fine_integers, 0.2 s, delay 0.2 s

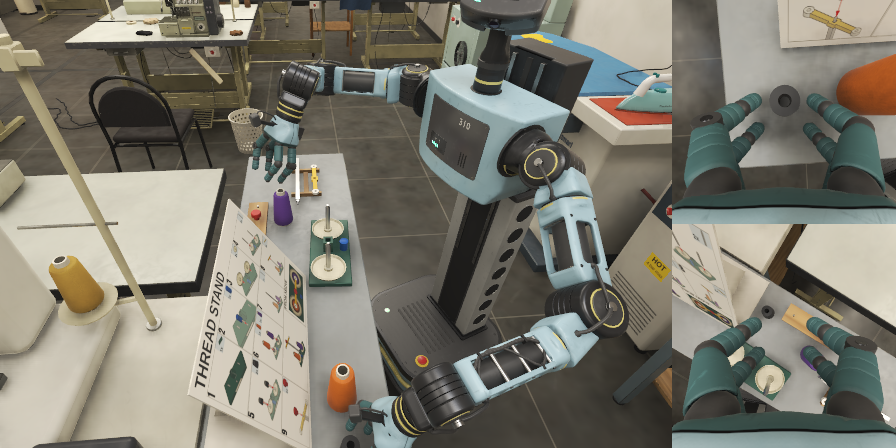R 543 -140 249, 46 9 -88, 20 -98 0, 46, tips 19 -31 131, 19 31 131, -19 31 131, -19 -31 131. L 577 430 32, 43 -19 -88, -41 -91 0, 46, tips 19 31 131, 19 -31 131, -19 -31 131, -19 31 131. Base. Camera 725 631 754, -32 -68 -66, -91 42 1
54277,-13963,24921,-29862,-3020,-7483,4561,1898,-3061,13133,1857,3119,13142,-1857,3081,13086,-1857,-3090,13105,57718,43007,3159,28880,-6162,7155,4588,1892,3111,13121,1857,-3098,13123,-1857,-3110,13108,-1857,3093,13097,0,0,0

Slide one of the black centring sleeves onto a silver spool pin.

54271,-13988,24920,-29860,-3018,-7483,4563,1903,-3067,13129,1857,3128,13136,-1857,3060,13077,-1857,-3086,13102,57699,43012,2555,28901,-6154,7165,3891,1892,2511,13121,1857,-2497,13122,-1857,-2510,13108,-1857,2493,13097,-9,3,1
